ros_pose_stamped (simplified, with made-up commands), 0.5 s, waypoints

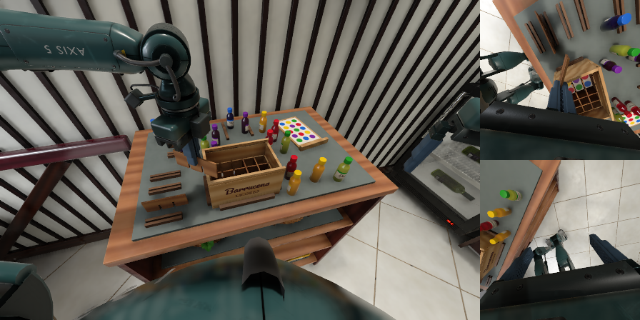R 335 -335 231, 0 0 -100, -42 -91 0, 110. L 387 134 185, 0 0 -100, 95 -32 0, 2. Base. Head 5 45. Camera 110 7 467, 70 6 -71, 9 -100 0
right_pose: {position: {x: 0.3354, y: -0.3354, z: 0.2308}, orientation: {x: 0.977, y: -0.214, z: 0.000, w: 0.001}}
right_gripper: {position: 0.1100}
left_pose: {position: {x: 0.3871, y: 0.1341, z: 0.1850}, orientation: {x: -0.811, y: -0.584, z: 0.000, w: 0.000}}
left_gripper: {position: 0.0022}
base: {forward: 0.0000, left: 0.0000, turn_left: 0.000}
head: {pan: 0.087, tilt: 0.786}

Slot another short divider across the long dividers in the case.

right_pose: {position: {x: 0.3355, y: -0.3355, z: 0.2310}, orientation: {x: 0.976, y: -0.218, z: 0.000, w: 0.001}}
left_pose: {position: {x: 0.4522, y: 0.0507, z: 0.1771}, orientation: {x: -0.949, y: -0.315, z: 0.000, w: -0.003}}
left_gripper: {position: 0.0000}
base: {forward: -0.0001, left: 0.0001, turn_left: 0.000}
head: {pan: 0.085, tilt: 0.786}
